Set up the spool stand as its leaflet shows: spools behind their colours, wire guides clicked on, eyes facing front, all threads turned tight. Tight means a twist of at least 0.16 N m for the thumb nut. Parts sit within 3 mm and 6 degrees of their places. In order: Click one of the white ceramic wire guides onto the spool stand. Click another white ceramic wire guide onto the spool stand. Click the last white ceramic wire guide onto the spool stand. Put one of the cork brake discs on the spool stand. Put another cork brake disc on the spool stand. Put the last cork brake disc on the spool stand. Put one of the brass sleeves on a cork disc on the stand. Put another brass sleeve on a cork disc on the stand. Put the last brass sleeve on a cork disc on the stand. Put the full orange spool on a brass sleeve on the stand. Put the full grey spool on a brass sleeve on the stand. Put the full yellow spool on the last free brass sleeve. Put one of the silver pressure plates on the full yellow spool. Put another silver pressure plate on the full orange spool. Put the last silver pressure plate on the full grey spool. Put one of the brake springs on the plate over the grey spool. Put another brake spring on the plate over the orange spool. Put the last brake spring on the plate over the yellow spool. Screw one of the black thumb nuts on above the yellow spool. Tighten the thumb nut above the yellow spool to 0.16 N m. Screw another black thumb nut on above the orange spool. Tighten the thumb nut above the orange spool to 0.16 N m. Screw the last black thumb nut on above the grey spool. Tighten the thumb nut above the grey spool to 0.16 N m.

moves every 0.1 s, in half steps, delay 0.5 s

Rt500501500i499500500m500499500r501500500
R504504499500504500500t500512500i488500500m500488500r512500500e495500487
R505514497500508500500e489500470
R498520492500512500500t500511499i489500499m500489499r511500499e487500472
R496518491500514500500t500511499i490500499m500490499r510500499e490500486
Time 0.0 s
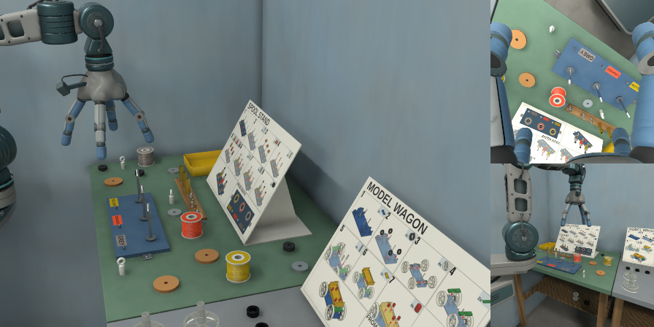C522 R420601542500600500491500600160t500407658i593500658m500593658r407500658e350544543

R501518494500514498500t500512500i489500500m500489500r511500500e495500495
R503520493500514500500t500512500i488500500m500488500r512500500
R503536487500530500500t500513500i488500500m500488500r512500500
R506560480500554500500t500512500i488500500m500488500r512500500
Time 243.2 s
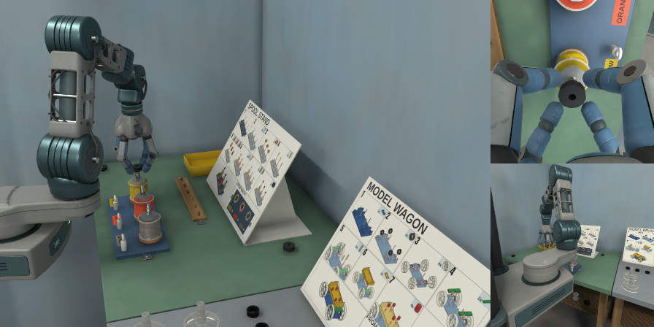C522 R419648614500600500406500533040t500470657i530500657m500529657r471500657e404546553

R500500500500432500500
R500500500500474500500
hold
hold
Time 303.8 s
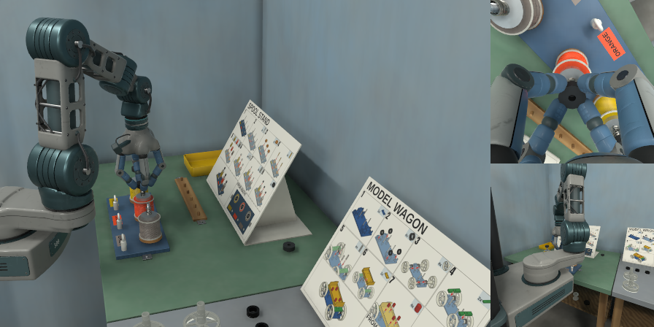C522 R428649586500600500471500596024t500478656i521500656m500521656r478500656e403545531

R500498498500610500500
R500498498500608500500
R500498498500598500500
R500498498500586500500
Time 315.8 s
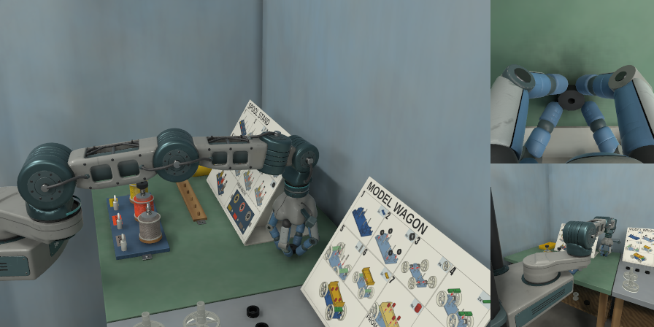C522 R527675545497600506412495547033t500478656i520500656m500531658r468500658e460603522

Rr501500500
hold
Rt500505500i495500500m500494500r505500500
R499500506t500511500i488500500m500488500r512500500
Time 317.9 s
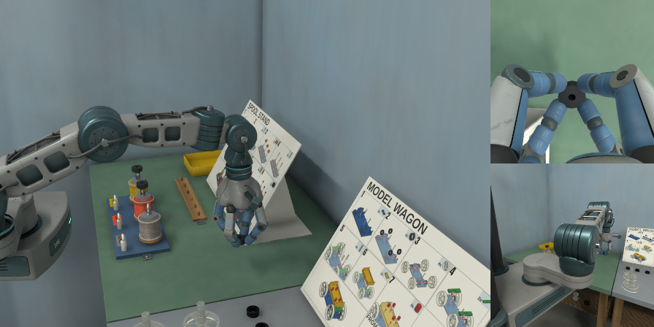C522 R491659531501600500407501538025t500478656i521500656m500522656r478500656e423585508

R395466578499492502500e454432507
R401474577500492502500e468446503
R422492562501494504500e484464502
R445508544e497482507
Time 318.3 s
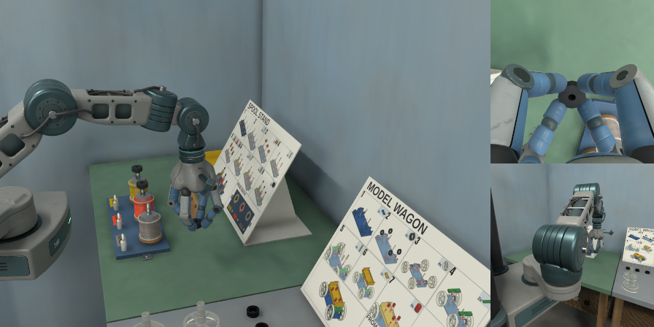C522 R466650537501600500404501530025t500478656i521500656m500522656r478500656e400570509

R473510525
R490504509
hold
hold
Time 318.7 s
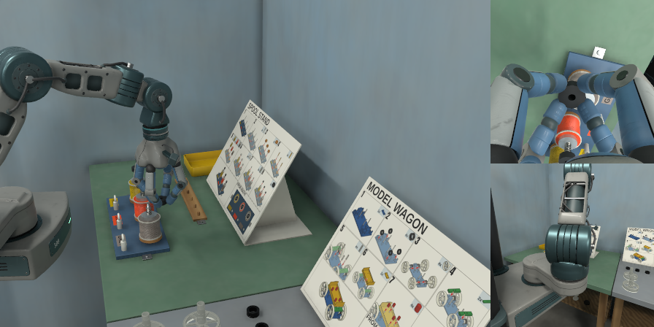C522 R444643553501600500403501523025t500478656i521500656m500522656r478500656e389555510

hold
R502504500
R502510500
R500512500
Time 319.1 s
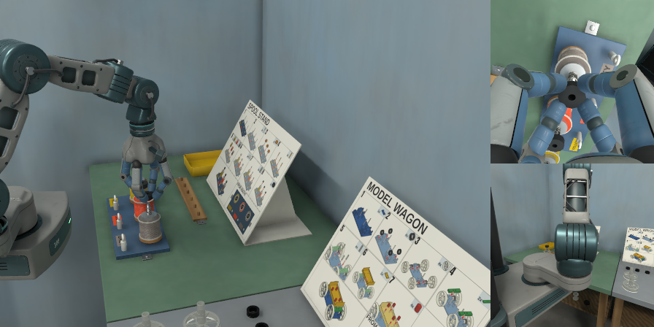C522 R436644559500600500402500522025t500478656i521500656m500522656r478500656e388553511

R500512500e508496500
R500512498e508498500
R500512500e506498501
R500508500
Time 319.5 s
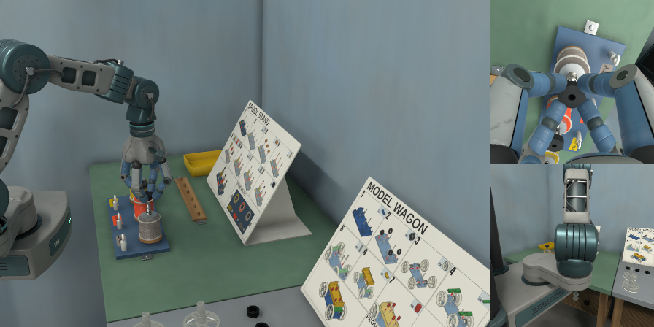C522 R436644558500600500402500522025t500478656i521500656m500522656r478500656e388553511

hold
hold
R500502500500516498500t500511495i481500490m500480490r520500490e504496499
R500500500500538500500t500512494i480500489m500479489r521500489e509490496
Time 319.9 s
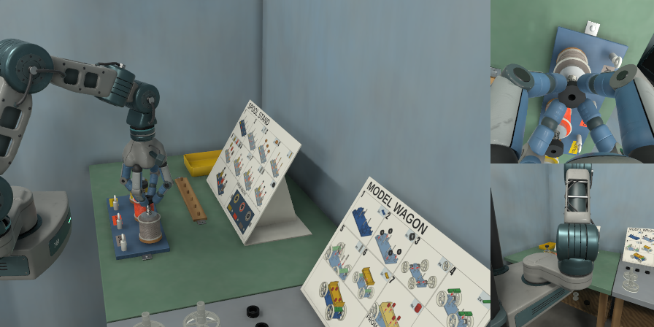C522 R437647558500600500402500522025t500478656i521500656m500522656r478500656e390553512

R500500500500572500500
R500500500500600500500i480500489
R500500500500614500500e506496499
R500500500500618500500
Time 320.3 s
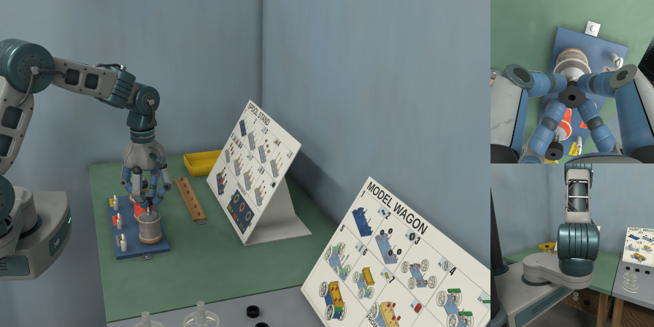C522 R436648558500600500402500522025t500478656i521500656m500522656r478500656e390553512

R500500500500618500500
R500500500500618500500
R500500500500618502500
R500500500500618502500
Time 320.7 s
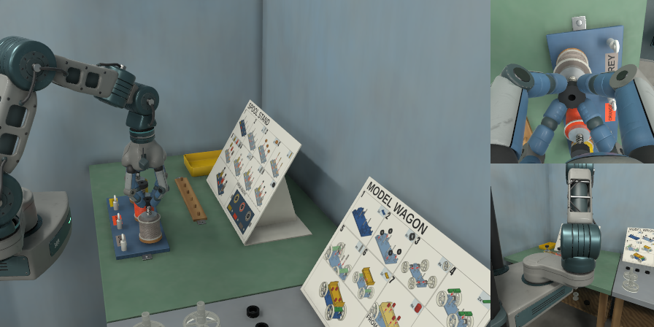C522 R436648558500600500424500565024t500479656i521500656m500522656r478500656e391551511

R500500500500618500500
R500500500500618500500e504496501
R500500500500618500500
R500500500500618500500
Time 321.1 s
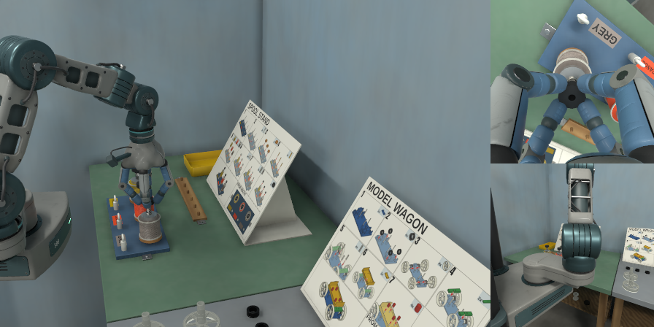C522 R436648559500600500499500600024t500479656i521500656m500522656r478500656e392551511

R500500500500618500500
R502500500500618500500
R502500500500618500500
R502500500502618500500
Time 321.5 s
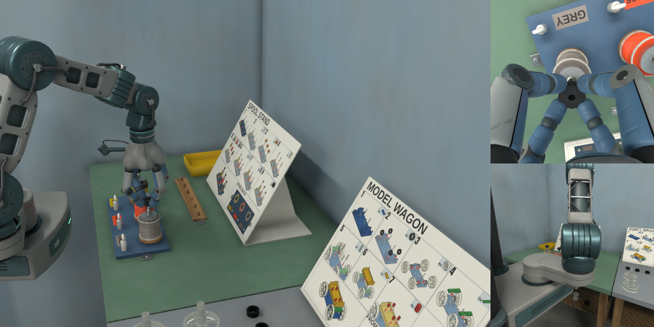C522 R436648559500600500576500565024t500479656i521500656m500522656r478500656e392551511

R502500500502618500500e503496497
R502500500500618500500
R502500500500618500500
R500500500500618500500
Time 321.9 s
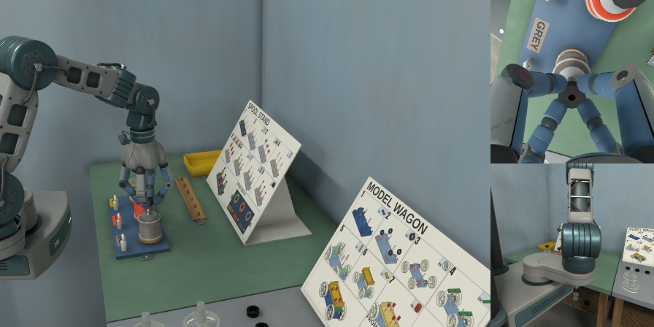C522 R436648559500600500599500485024t500479656i521500656m500522656r478500656e392551512

R500500500500618500500
R502500500500612500500
R500500500500580500500
R500500500500546500500
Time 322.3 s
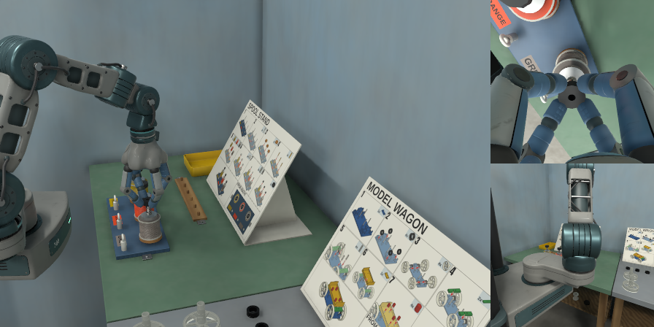C522 R437648559500600500553500415024t500479656i521500656m500522656r478500656e392551512

R500500500500528500500
R500500500500524498500
R500500500500524500500e490510502
R501500498500524500500t500511495m499479488r521500489e473526508
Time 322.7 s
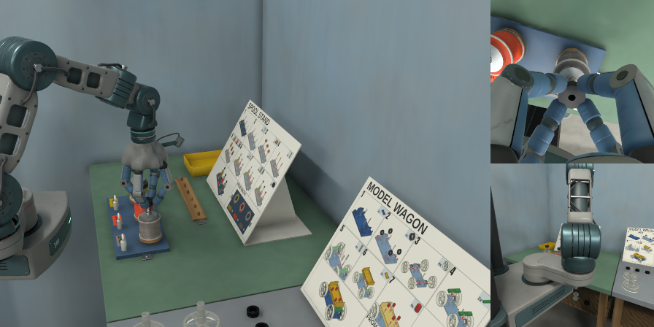C522 R437648559500600500471500404024t500479656i521500656m500522656r478500656e392551512

R502500500500522500500e464536515
R501500498500514498500
hold
R503500497500502500500
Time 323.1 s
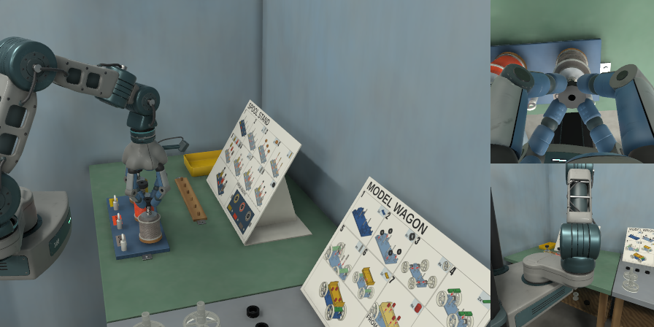C522 R437648559500600500446500416024t500479656i521500656m500522656r478500656e391552512

hold
hold
R500500500
hold
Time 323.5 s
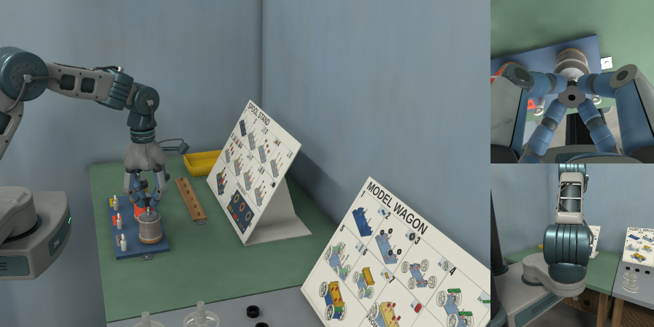C522 R436648559500600500434500425024t500478656i521500656m500522656r478500656e386557514

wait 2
R501500498500498500500t500509496i484500492m499483491r518500491
R503500497500496500500t500504498i494500497m500493497r507500497
R503500497500490500500t500499500i501500500m500501500r499500500
R503500497500478500500t500497500i503500500m500503500r497500500e511488493
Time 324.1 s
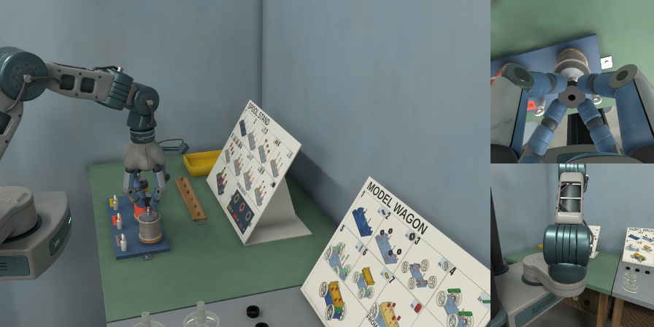C522 R436648559500600500433500425024t500479656i521500656m500522656r478500656e386557514

R501500498500442500500t500496500i504500500m500503500r497500500e526474488
R502502500500404500500e532470486
R500500500500386500500
R498498500500384500500
R498498500500384500500
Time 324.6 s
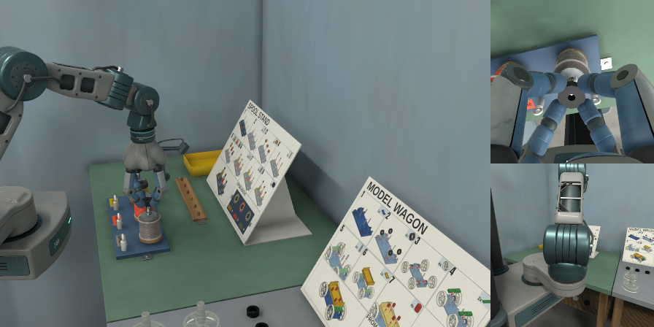C522 R437648558500600500436500423026t500477656i522500656m500523657r476500657e386557514

R500500500498384500500t500499500i502500500m500502500r499500500
R500502500498384500500
R500500500500382500500
R500500500500382500500t500499501i501500501m500502501
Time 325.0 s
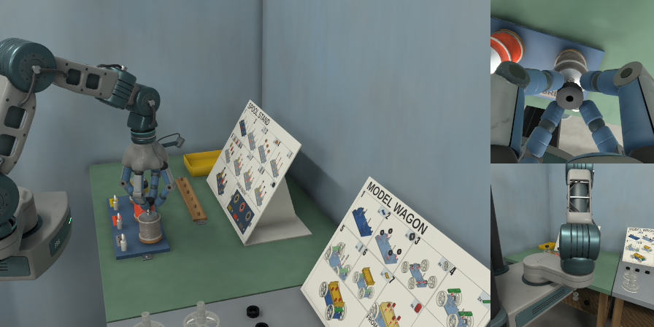C522 R437648558500600500491500400033t500474656i525500656m500526657r473500657e391552511

R500500500500384500500i502500501r499500501
R500500500498384500500t500499501e500500502
R500500500498384500500
R500500500500384500500t500499500r499500500
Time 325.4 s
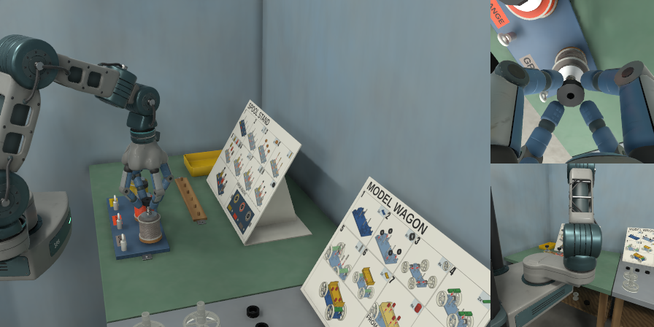C522 R437648558500600500569500427035t500473656i527500656m500527657r472500657e393550511

R500500502500384502500
R500500500498384500500m500501500
R500500500500384500500
R500500500500384500500
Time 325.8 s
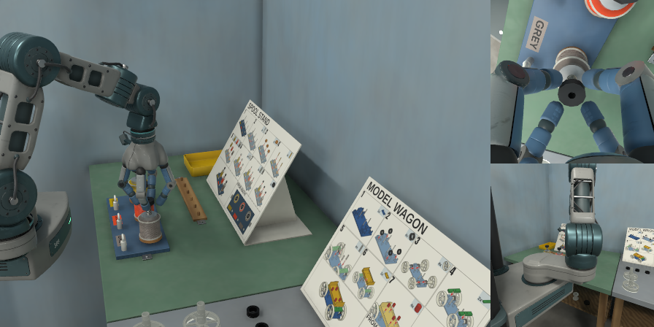C522 R437648558500600500600500505038t500472657i528500657m500529657r471500657e393549511

R500500500500384500500
R498500500500384500500e498502500
R498500500500384500500
R500500500500384498500
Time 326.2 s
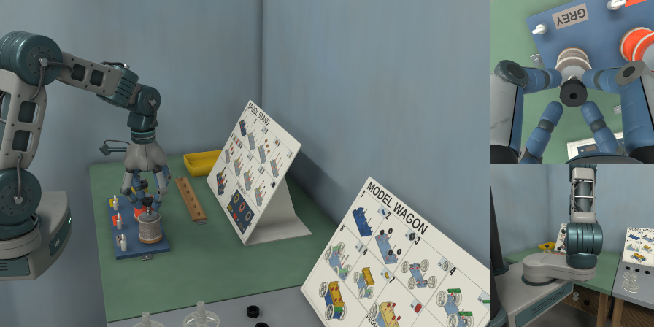C522 R437648558500600500562500578039t500471657i529500657m500529658r471500657e395549511

R502500501500382498500
R500500500500382500500
R498498499500384500500
R500498500500384500500
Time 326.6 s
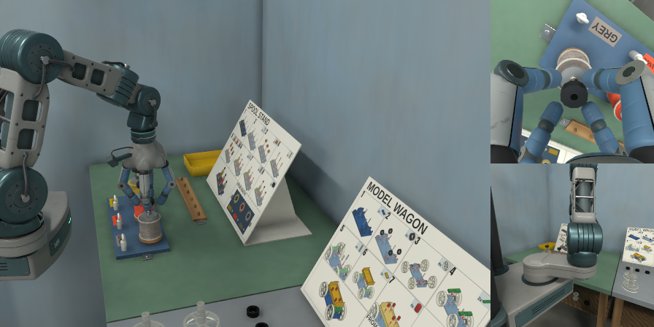C522 R437648558500600500482500598040t500471657i529500657m500530658r470500657e395548511

R500500500500392498500
R500500500500432500500
R500500500500474500500
hold
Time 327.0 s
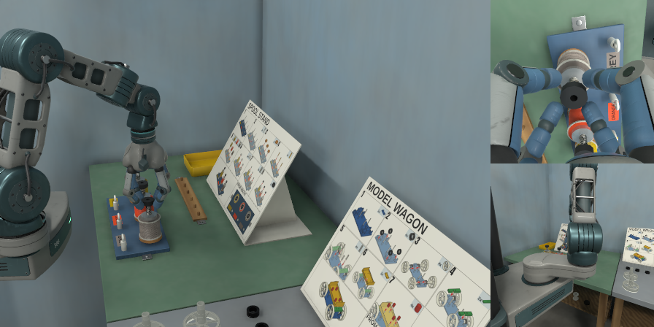C522 R437648558500600500414500550040t500471657i529500657m500530658r470500657e396547511

hold
Rt500504500i496500500m500495500r505500500
R500500500500502500500
R500500500500506500500t500504500i496500500m500495500r505500500
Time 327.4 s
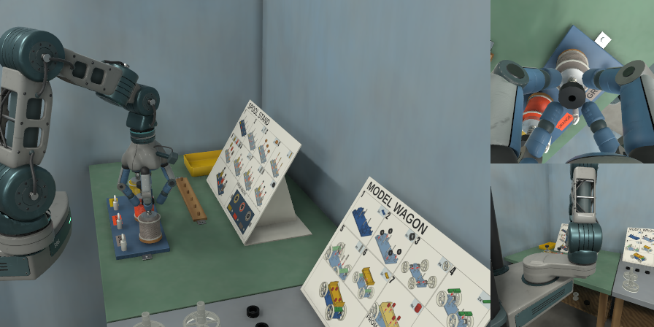C522 R437648558500600500402500482040t500471657i529500657m500530658r470500657e396547510

R500500500500514500500t500504500i496500500m500496500r504500500
R500500500500554500500t500503499i496500499m500494498r505500498
R500500500500596500500t500507497i488500495m500487494r513500494e494506501
R500500500500616500500t500511494i481500490m500479489r521500489
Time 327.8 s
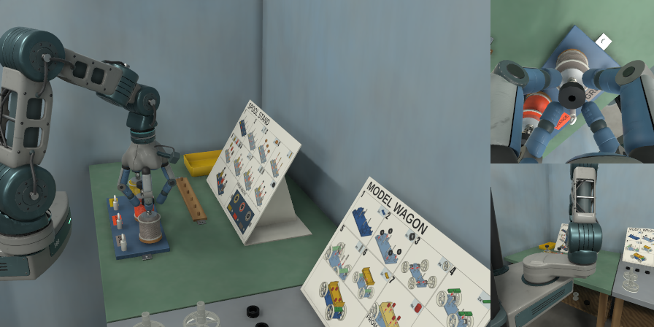C522 R437648558500600500402500479038t500472657i528500657m500529658r471500657e396547511

R502498500500620500500t500512494i481500489m500478488r521500489
R502498500500622500500r521500489
R502498500500622500500i481500490
R502498500500622500500
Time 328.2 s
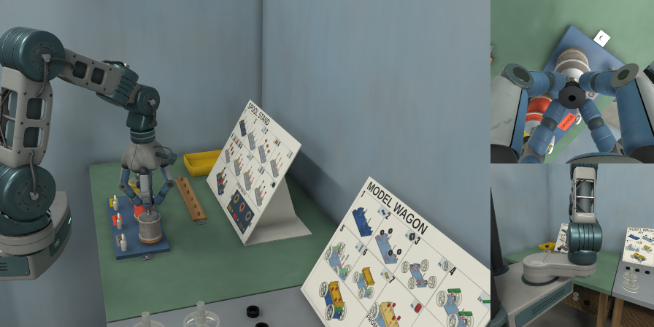C522 R437648558500600500400500497028t500477657i523500657m500524658r476500658e396547511

R502498500500620500500e496506501
R502498500500620500500
R502498500500622500500
R504498499500622500500
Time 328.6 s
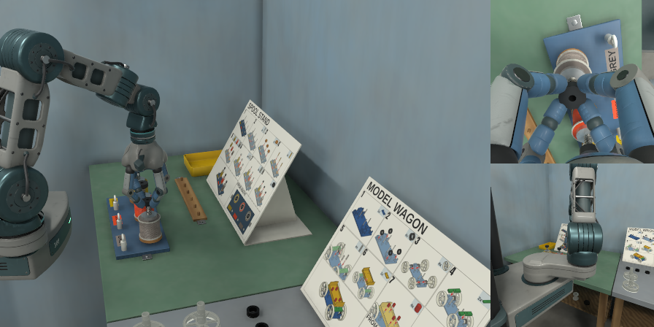C522 R436648558500600500433500574024t500479656i521500656m500522656r478500656e395547511

R503498497500622500500
R503498497500622500500e494508499
R503498497500620500500
R503498497502620500500
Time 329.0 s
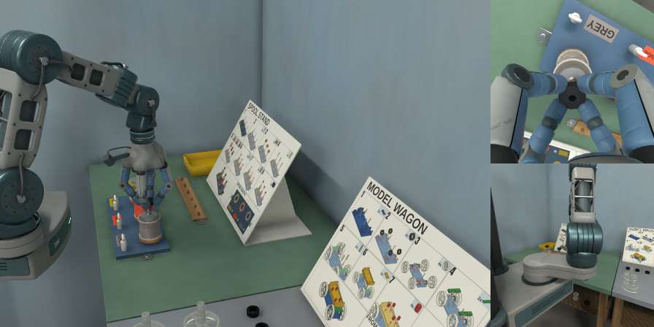C522 R436648559500600500515500599024t500479656i521500656m500522656r478500656e395548511

R503498497502622500500
R503498497500622500500
R501498498500622500500
R501498498500622500500e490506500
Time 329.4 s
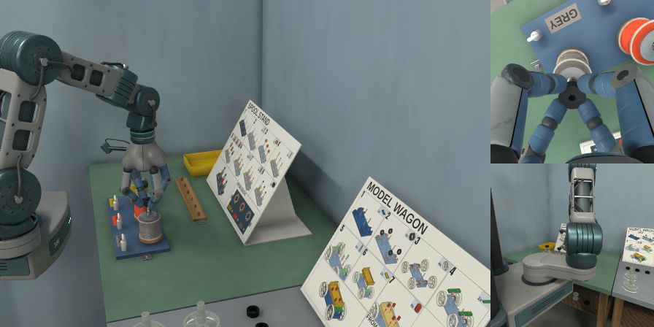C522 R436648559500600499586501551024t500479656i521500656m500522656r478500656e394549511

R501498498500622500500
R501498498500622500500
R501498498500620500500
R501498498500620498500
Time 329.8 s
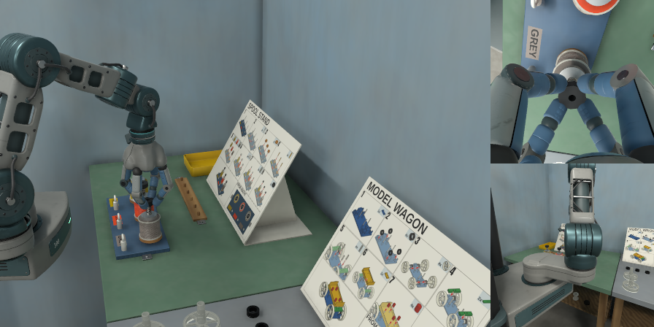C522 R436648559500600500594500466024t500479656i521500656m500522656r478500656e394550511

R501498498500614498500e490508500
R501498498500572500500
R501498498500528500500
hold
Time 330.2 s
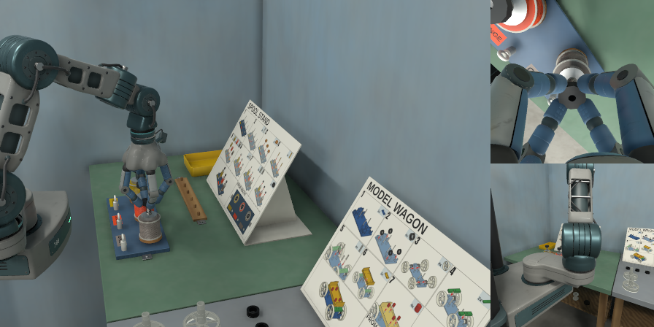C522 R436648559500600500533500405024t500479656i521500656m500522656r478500656e392551512

hold
R501498498500498500500t500508496i486500493m500485492r516500492
R501498498500496500500t500503499i495500498m500495498r505500498
R501498498500488500500t500499500i501500500m500501500r499500500
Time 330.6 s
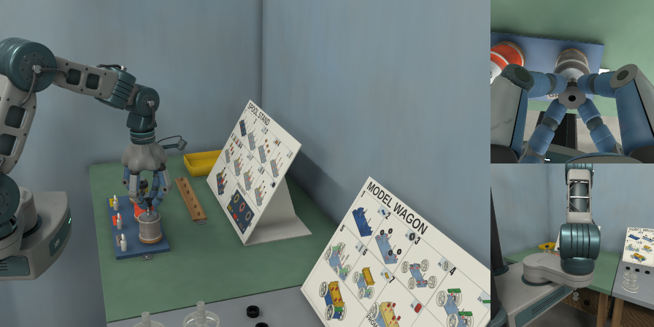C522 R436648559500600500460500408024t500479656i521500656m500522656r478500656e391552512

R501498498500474500500t500497500i503500500m500503500r497500500
R501498498500438500500t500497500i504500500m500503500r497500500
R500498498500404500500i503500500
R500500500500386500500t500499500
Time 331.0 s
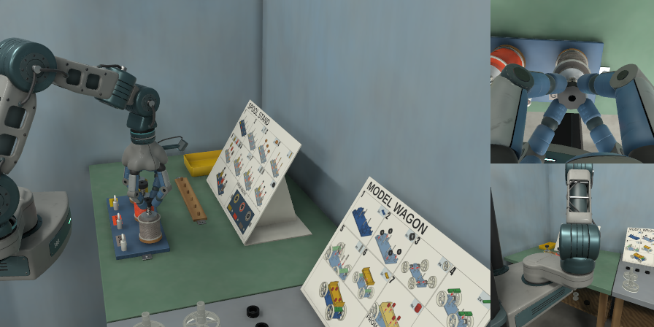C522 R437648559500600500458500409024t500479656i521500656m500522656r478500656e391552512

R500500500500384500500
R500500500500384500500
R500500500500384500500e500500500
R500500500500384500500
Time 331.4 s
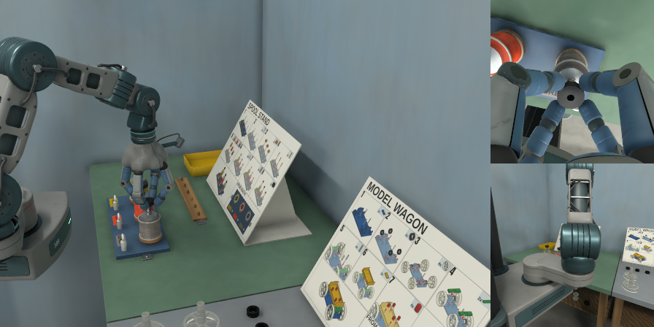C522 R437648558500600500489500401031t500475656i524500656m500525657r474500657e392552512

R500500498500384500500
R500500500500382500500i501500500m500501500r499500500
R500500500500384500500t500499500i502500500m500502500r498500500
R500498500500384500500
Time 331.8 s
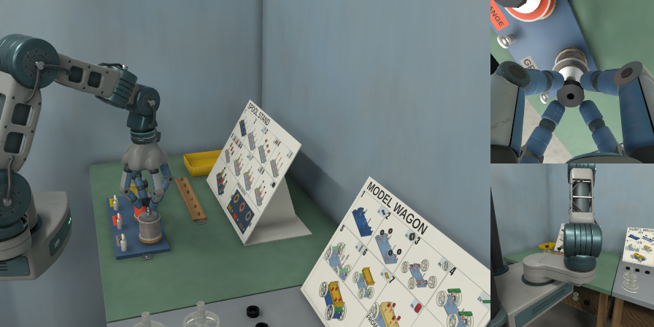C522 R437648558500600500567500426033t500474656i526500656m500526657r474500657e393550511

R500500500498384500500
R500500502498384500500t500498501i501500501m500501500
R500500502500384500500i502500501m500502500r499500500e498500500
R500500500500384500500t500498501m500502501
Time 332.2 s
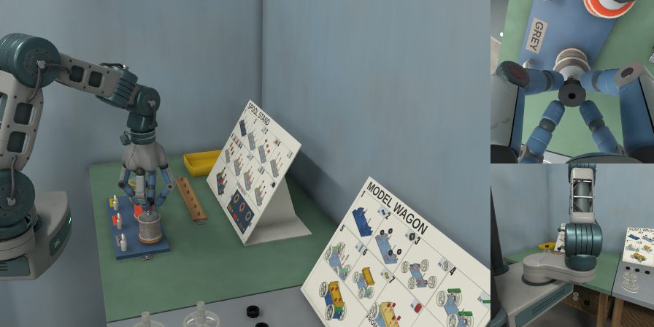C522 R437648558500600500600500503033t500474656i526500656m500526657r473500657e393550511

R498500499500384500500
R500500502500384500500
R500500500500384500500
R500500500500382498500
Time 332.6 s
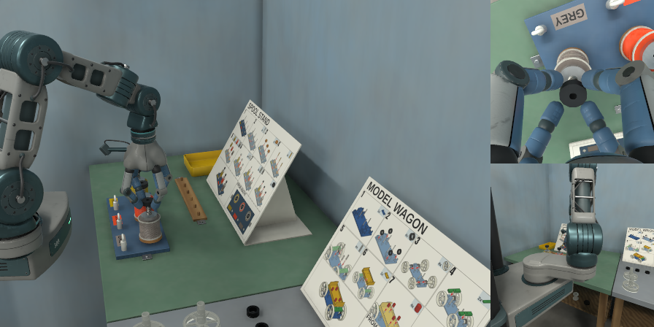C522 R437648558500600500564500577037t500472657i528500657m500528657r472500657e395548511

R500500500500384498500
R500500500500384500500
R500500500500384500500
R500500500500384500500
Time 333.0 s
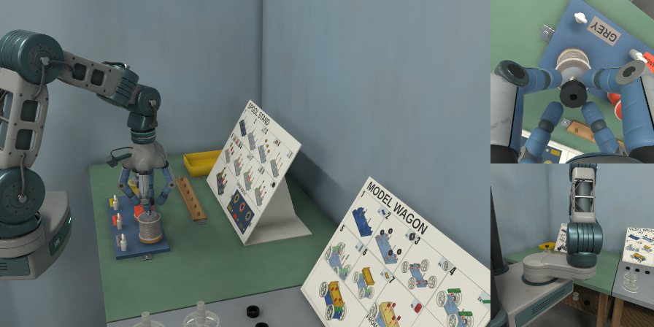C522 R437648558499600500484500599040t500471657i529500657m500530658r471500657e395548511

R500500500500384500500e496504499
R500498500500384498500
R498500499500392498500
R500500500500430500500
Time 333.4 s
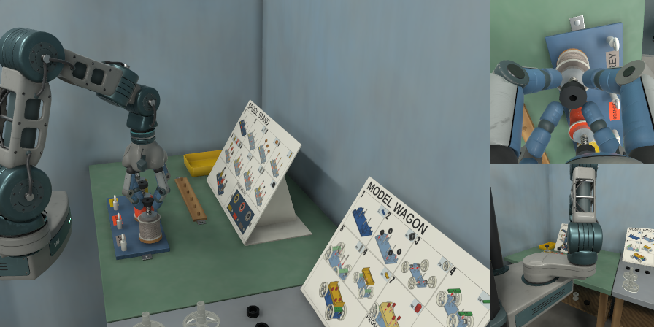C522 R437648558500600500415500553040t500471657i529500657m500530658r471500657e396547511

hold
R500500498500496500500
R500500500
hold
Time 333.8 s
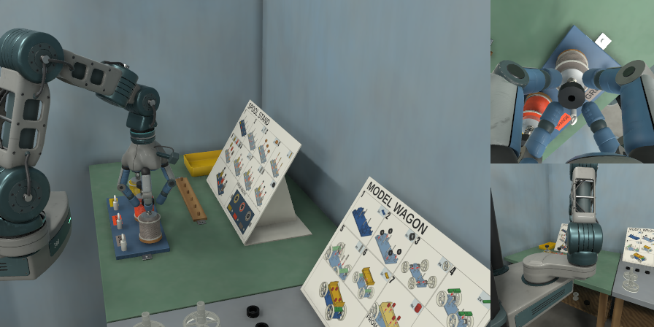C522 R436648558500600500404500471040t500471657i529500657m500530658r471500657e396547511

Rt500504500i496500500m500494499r504500500
Rm500494499
R500500500500502500500t500505500i496500500m500495500
R500500500500504500500t500504500i496500500m500496500r504500500
R500500500500514500500t500501500i499500500m500499500r501500500
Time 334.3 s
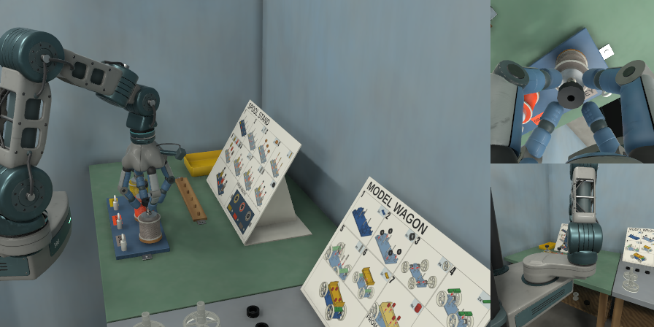C522 R437648558500600500412500452040t500471657i529500657m500530658r471500657e396547511

R500500500500554500500t500504498i492500497m500492497r508500497
R500500500500596500500t500508495i487500493m500486493r514500493
R500500500500616500500t500510495i484500492m500483491r517500492
R502500500500620500500t500511494i484500491m500481490r519500490
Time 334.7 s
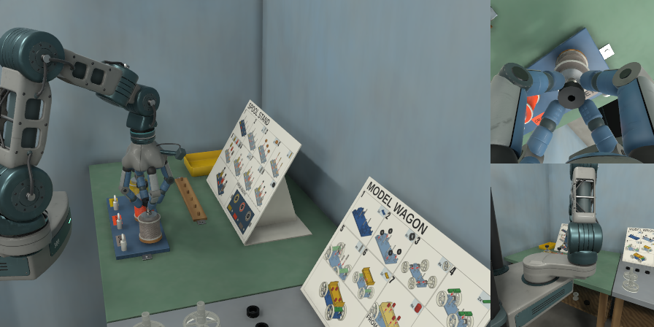C522 R437648558500600500412500453030t500476657i525500657m500524657r474500657e396547511

R502498500500622500500t500512494i482500490m500480489r520500489
R502498500500622500500
R502498500500622500500e494508501
R502498500500622500500r520500490
